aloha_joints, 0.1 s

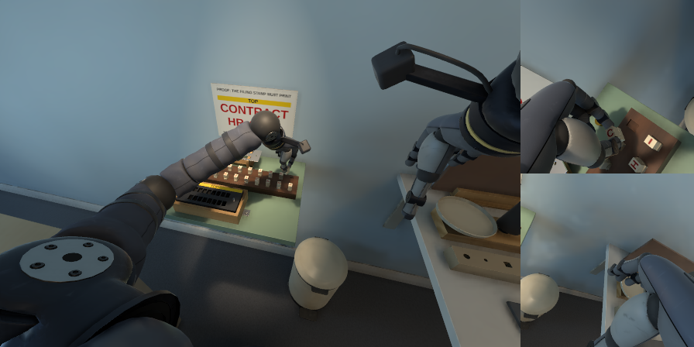R joints 117 27 -80 120 -95 99 -89, 424 -38 1128, 0 0 -100, 100 0 0, 96, tips 15 -12 123, 21 106 124, 4 106 125, -13 107 122, -28 104 102. L joints 47 40 -37 101 42 -82 29, 606 236 894, 0 0 -100, -99 12 0, 3, tips 15 -34 124, 16 -60 125, 7 -44 68, -10 -41 61, -21 -40 55. Torso joints 635. Camera 121 43 1352, 62 38 -69, 52 -85 0
[0.820, 0.703, -0.644, 1.759, 0.727, -1.437, 0.505, 0.03, 0.015, -0.034, 0.124, 0.016, -0.060, 0.125, 0.007, -0.044, 0.068, -0.010, -0.041, 0.061, -0.021, -0.040, 0.055, 2.049, 0.480, -1.397, 2.090, -1.653, 1.727, -1.551, 1.00, 0.015, -0.012, 0.123, 0.021, 0.106, 0.124, 0.004, 0.106, 0.125, -0.013, 0.107, 0.122, -0.028, 0.104, 0.102, 0.635]

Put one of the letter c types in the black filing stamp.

[0.782, 0.823, -0.587, 1.753, 1.054, -1.319, 0.081, 0.00, 0.016, -0.040, 0.123, 0.016, -0.055, 0.124, 0.007, -0.044, 0.067, -0.010, -0.042, 0.059, -0.021, -0.040, 0.054, 2.049, 0.481, -1.397, 2.090, -1.653, 1.727, -1.552, 1.00, 0.015, -0.012, 0.123, 0.021, 0.106, 0.124, 0.004, 0.106, 0.125, -0.013, 0.107, 0.122, -0.028, 0.104, 0.102, 0.635]
